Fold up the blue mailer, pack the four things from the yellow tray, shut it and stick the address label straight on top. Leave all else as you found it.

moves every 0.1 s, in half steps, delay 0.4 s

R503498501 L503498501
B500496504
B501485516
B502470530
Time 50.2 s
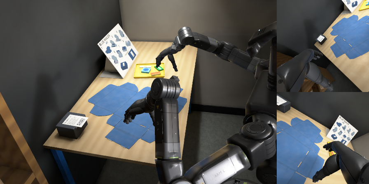C535 R527660533500600500417500556096t515488623i521606624m504606625r487607622l472604602e612648545 L493650411500600500583500444096t515512623i521394624m504394625r487393622l472396602e514655340

B503457543
B505448551
B505443556
B505444556
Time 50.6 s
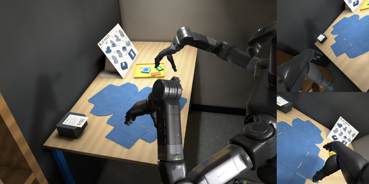C535 R524660532501600500415500553096t515488623i521606624m504606625r487607622l472604602e611648547 L495651409501600501585500447096t515512623i521394624m504394625r487393622l472396602e517655340

B505448553
B504456544
B503468532
B501483517
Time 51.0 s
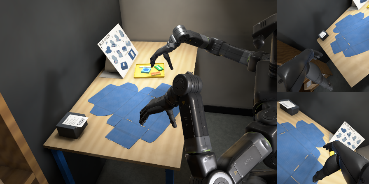C535 R519660537500600500408500539096t515488623i521606624m504606625r487607622l472604602e603648563 L509650411500600500592500461096t515512623i521394624m504394625r487393622l472396602e540655344

hold
hold
hold
hold
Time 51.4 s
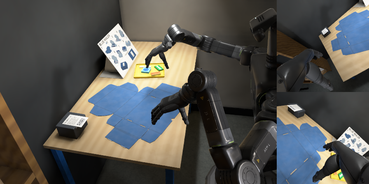C535 R514660539500600500404500527096t515488623i521606624m504606625r487607622l472604602e591648575 L519650412500600500596500473096t515512623i521394624m504394625r487393622l472396602e560655349

hold
hold
hold
hold
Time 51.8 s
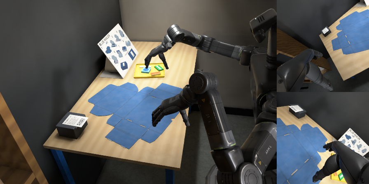C535 R513660537500600500404500527096t515488623i521606624m504606625r487607622l472604602e591648576 L519651410500600500596500473096t515512623i521394624m504394625r487393622l472396602e562655350

R502496499 L502496499
R504482501e509470504 L504484501e497494505
R506464500501500502500e520438505 L506466500501500502500e498480509
R507452502e523422502 L506454500e501470510
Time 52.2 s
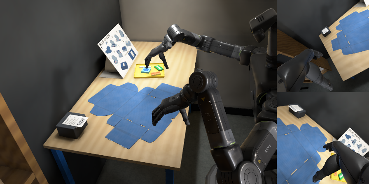C535 R513660538500600500404500527096t515488623i521606624m504606625r487607622l472604602e591648576 L519650411500600500596500473096t515512623i521394624m504394625r487393622l472396602e561655350

R504458501e520430497 L504458501e503468510
R501476502e514448496 L501474502e501478510
R497494503499500498500e508472498 L497492503499500498500e498494509
R497504503
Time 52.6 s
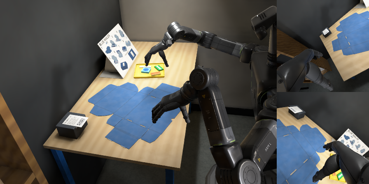C535 R513657537500600500404500527096t515488623i521606624m504606625r487607622l472604602e593642576 L519647411500600500596500473096t515512623i521394624m504394625r487393622l472396602e561653351

hold
hold
hold
L504496501
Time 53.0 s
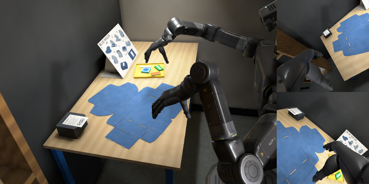C535 R513651538501600500404500527096t515488623i521606624m504606625r487607622l472604602e596631576 L519642411500600500596500473096t515512623i521394624m504394625r487393622l472396602e562649352

Lt507496501i500497499m500499500
Lt537474501i501491496m500491499r500496499
Lt557443487i503475486m500478495r499487495l497496497
Lt548419466i505470479m500462483r497472485l494491493
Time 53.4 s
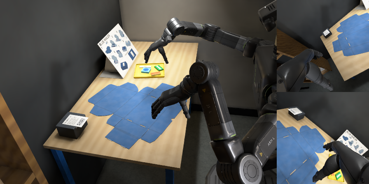C535 R513652537501600500404500527096t515488623i521606624m504606625r487607622l472604602e596631576 L519642411500600500596500473096t515512623i521394624m504394625r487393622l472396602e561649353

Lt508414454i504473478m500466480r496470480l490484486
Lt485441465i503485485m501479484r496480485l491484485
Lt480471483m501492492r498491491l494490489
Lt488491496m500497497r499496495
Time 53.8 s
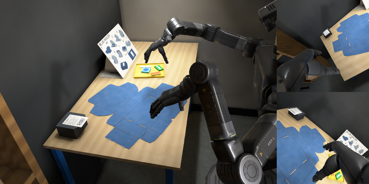C535 R513652538501600500404500527096t515488623i521606624m504606625r487607622l472604602e596630576 L519642411500600500596500473088t554486623i522384620m504383624r487388620l471395602e561649353

Lt493496499l499497496
Rt507504501i500503499m500501500 Lt495498499m500499499l499497497
Rt537527501i501509496m500509499r500504499
Rt557557487i503525486m500522495r499513495l497504497 Lt499499499l499498497
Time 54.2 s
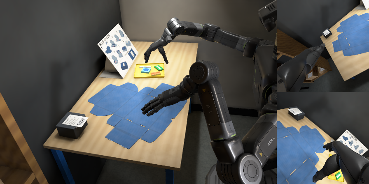C535 R513652537501600500404500527096t515488623i521606624m504606625r487607622l472604602e596630576 L519642411500600500596500473030t561399576i526360601m505348603r483357600l461380589e561649353

Rt549581466i505530479m500538483r497528485l494509493 Ll500498498
Rt508585454i504527478m500534480r496530480l490516486 Ll500500499
Rt484559465i503515485m501521484l491516485
Rm501509492r498510491l494510489
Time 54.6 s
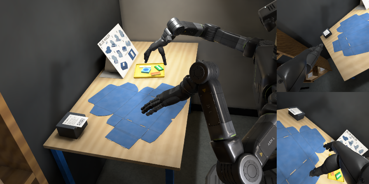C535 R513652537501600500404500527094t541503625i522611622m504613625r487609621l472605602e596630576 L519642411500600500596500473028t555396575i527360601m504346602r482355597l460377586e561649353

Rt487511493r499505495
Rt493505498m500501499l499503496
Rm500501499l499503497 L501496502
L495496503501504502500
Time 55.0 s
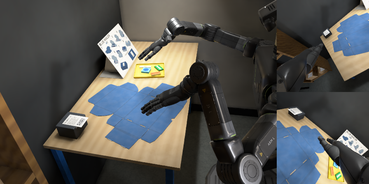C535 R513652537501600500404500527033t565597578i526640602m504652604r483641601l462620590e596630576 L519642411500600500596500473028t555396574i527360601m504346602r482355597l460377585e561649353

Rl499502497 L483494507501510502500e489510513
Rm500501499l500502497 L472494512501516504500e480520526
Rl500500499 L459494515502522506500e476528533
L448498516504528507500e476534540
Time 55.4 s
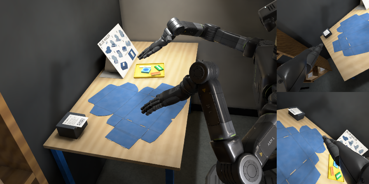C535 R513652537501600500404500527028t556604574i527640601m505654602r483645597l461621588e596630576 L519642411500600500596500473028t555396574i527360601m504346602r482355597l460377585e561649353

L438504517504532507500e474540549
L429516515505532509500e472544557
L423530515503534510500e475554563
L421548515503534510500e479558568
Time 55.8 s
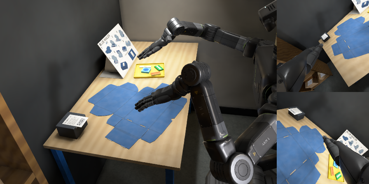C535 R513652538501600500404500527029t556604574i527640601m505655600r483645597l460623585e596631576 L511641414497600502592503460028t555396574i527360601m504346602r482355597l460377585e558652357

L422568517505534509500e486562572
L426588518505534509500i500497496e493564574
L435604520502532508500e499560575
L447616525502530506500e505558573
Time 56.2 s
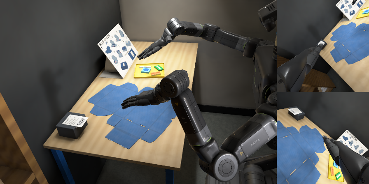C535 R513652538501600500404500527029t556604574i527640601m505655600r483645597l460623585e596631576 L496646417493600506579509439028t555396574i527360601m504346602r482355597l460377585e552661369

L458624530501528504500e509554570
L471628533501528502500e513550565
L487620535501524502500e515542556
L497608534501522502500e517536547
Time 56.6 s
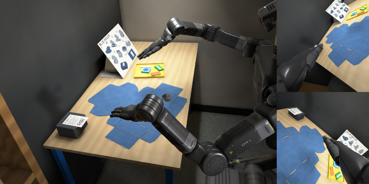C535 R513652538500600500404500527029t556604574i527640601m505655600r483645597l460623585e596630576 L481663420491599511564515424028t555396574i526360601m504346602r482355597l460377585e550674384

L503584528501516502500e514526538
L506564521501512502500e510518528
L504536514501508502500e507510517
L503514505
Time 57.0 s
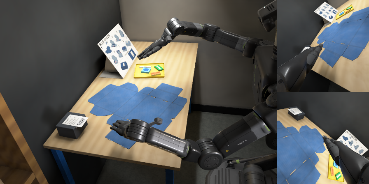C535 R513652538501600500404500527029t556604574i527640601m505655600r483645597l460623585e596631576 L475692428493599515546517413028t555396574i526360601m504346602r482355597l460377585e553685398

hold
hold
hold
hold
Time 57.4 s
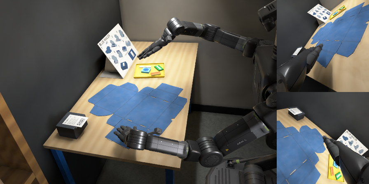C535 R513652538500600500404500527029t556604574i527640601m505655600r483645597l460623585e596630576 L475704432493598516538517409028t555396574i526360601m504346602r482355597l460377585e556689404

hold
L502496501
L504494501
hold
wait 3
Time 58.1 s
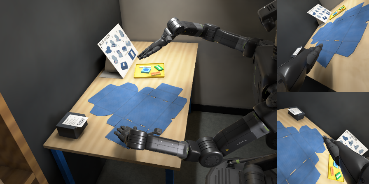C535 R513652538501600500404500527029t556604574i527640601m505655600r483645597l460623585e596630576 L475704432493598516538517409028t555396574i526360601m504346602r482355597l460377585e556689404

R503500495496500501500
R505504488490498501500
R504508478484496500500
R504510470477496500500e501510502
R508512461470496498500e506512507
R512512451462494498500e506518507
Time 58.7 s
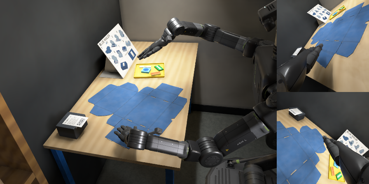C535 R513652537500600498404501527029t556604574i527640601m505655600r483645597l460623585e596631576 L475704432493598516538517409028t555396574i526360601m504346602r482355597l460377585e556689404

R513510443456494497500e509526510
R516504438449496497500e511530511
R521498432440498493500e511534510 L502498499
R525486431433500491500e516536512
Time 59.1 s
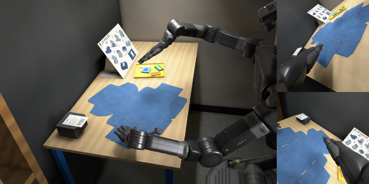C535 R514655529502598480403506523029t556604574i527640601m505655600r483645597l460623585e597633577 L476704432493598516538517409028t555396574i526360601m504346602r482355597l460377585e556689404

R529474432428502488500e518538514
R531462438422504486500e520540513
R527446447416506481500e525542514
R527434462411510476500e529540515
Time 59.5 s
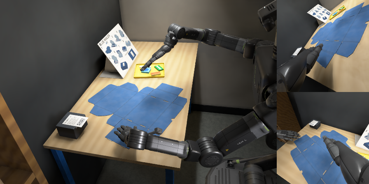C535 R518655514506583444403517516029t556604574i527640601m505655600r483645597l460623585e599639579 L475704432493598516538517409028t555396574i526360601m504346602r482355597l460377585e556689404

R523424479405512472500e531544514
R517414502402514468500e535546513
R509414527401516463500e537546513
R500418552397518457500e540542512
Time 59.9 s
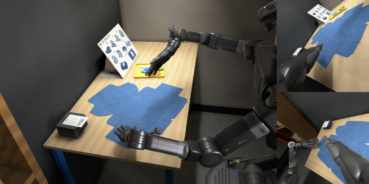C535 R524644500510538408406535504029t556604574i527640601m505655600r483645597l460623585e604647582 L475704432493598516538517409028t555396574i526360601m504346602r482355597l460377585e556689404

R491430575398518453500e542542511
R482444594397520447500e542540509
R474464602396516443500e535540505
R467480600391508442500e521542494
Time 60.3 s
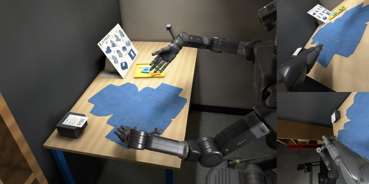C535 R526624502499468405417553483029t556604574i527640601m505655600r483645597l460623585e611655585 L475704432493598516538517409028t555396574i526360601m504346602r482355597l460377585e556689404

R459498594386500438500e508548485
R457520586386496438500
R457546578388492437500
R461570569390490437500
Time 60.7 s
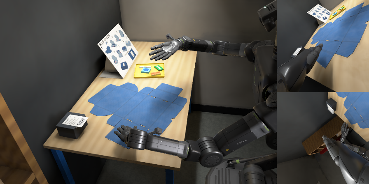C535 R521613520471422445432558454029t556604574i527640601m505655600r483645597l460623585e619663588 L476704432493598516538517409028t555396574i526360601m504346602r482355597l460377585e556689404

R468590558392490436500e506548478
R480602541396488437500e508550475
R490610523398486436500e510548475
R499614513405488439500e515542477
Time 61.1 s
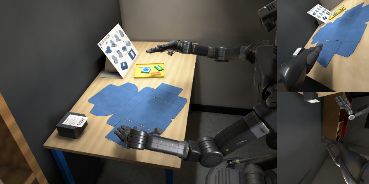C535 R510617542433426511455528415029t556604574i527640601m505655600r483645597l460623585e621673584 L475704432493598516538517409028t555396574i526360601m504346602r482355597l460377585e556689404

R515622519415494438500e525536485
R535632538430502434500e541526497
R558638553446506430500e554514508
R575632556456506429500e559504513
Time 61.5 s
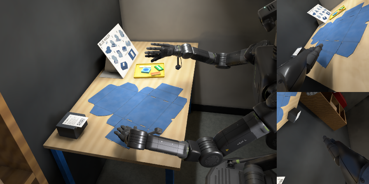C535 R504644553408497539464470412029t556604574i527640601m505655600r483645597l460623585e623682580 L475704432493598516538517409028t555396574i526360601m504346602r482355597l460377585e556689404

R587616545461504434500e557498513
R591596531467502439500e552494515
R592576519470500444500e545492515
R588558511472498452500e540490512
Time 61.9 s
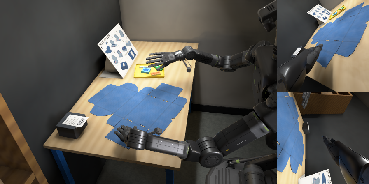C535 R513675561422556528443454432029t556604574i527640601m505655600r483645597l460623585e632688579 L475704432493598516538517409028t555396574i526360601m504346602r482355597l460377585e556689404

R583544507476496457500e536488509
R575532502480496464500e529488509
R566522499483496469500e525490508
R555514498485496475500e519492507
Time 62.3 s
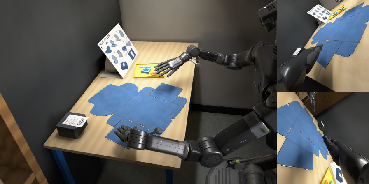C535 R533696566453588510425467443029t556604574i527640601m505655600r483645597l460623585e643687582 L476704432493598516538517409028t555396574i526360601m504346602r482355597l460377585e556689404

R543506497488496480500e512492505
R532504497492498486500e509494504
R520500499495498491500
hold
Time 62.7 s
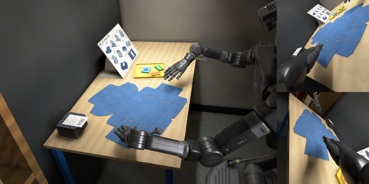C535 R549703566476597496420478444029t556604574i527640601m505655600r483645597l460623585e651685584 L476704432493598516538517409028t555396574i526360601m504346602r482355597l460377585e556689404

hold
hold
R501498498
hold
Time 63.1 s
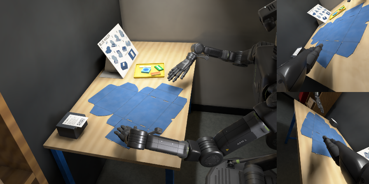C535 R555704566485598490419482444029t556604574i527640601m505655600r483645597l460623585e654684585 L476704432493598516538517409028t555396574i526360601m504346602r482355597l460377585e556689404

R503524497 L501524498
R505560497502500499500 L503562497
R505574495 L505578497501500498500
R503562497 L503564497
R502544499 L501546498
R502532499 L502534499
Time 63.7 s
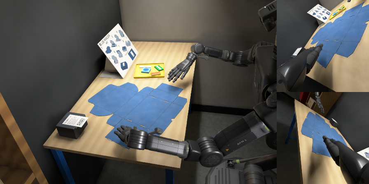C535 R555704566485598490419482444029t556604574i527640601m505655600r483645597l460623585e654684584 L475704432493598516538517409028t555396574i526360601m504346602r482355597l460377585e556690404

R501518498 L502518499
Ri500503496 L502510499i500497497
Rm500499502 Li501498497
Ri501502497 Li501498497m500502502
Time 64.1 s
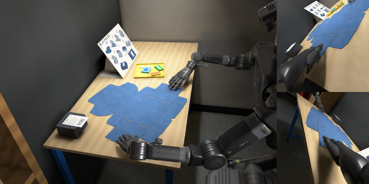C535 R556720566486599490419483444029t556604574i527640601m505655600r483645597l460623585e656689581 L476720432494598516538517409028t555396574i526360601m504346602r482355597l460377585e559694403

Ri501501497m500499501 Li501499497
Ri501501497 Li501499497
Ri501501497 Li501499496m500503503
R501504498i501501497m500498502 L502504499m500503504
